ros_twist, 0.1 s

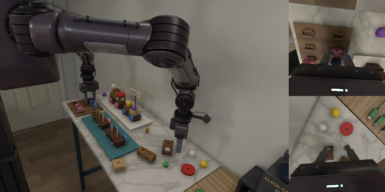R 500 -332 87, 0 -1 -100, -73 -69 1, 57. L 367 338 30, 0 0 -100, 100 1 0, 39. Base. Camera 10 -756 604, 53 73 -43, 82 -57 4

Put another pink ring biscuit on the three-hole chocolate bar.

right_twist: {linear: {x: 0.000, y: 0.000, z: 0.000}, angular: {x: 0.00, y: 0.00, z: 0.00}}
right_gripper: {position: 0.057}
left_twist: {linear: {x: 0.003, y: 0.005, z: 0.002}, angular: {x: 0.08, y: -0.04, z: 0.01}}
left_gripper: {position: 0.036}
cmd_vel: {linear: {x: 0.000, y: 0.000}, angular: {z: 0.00}}
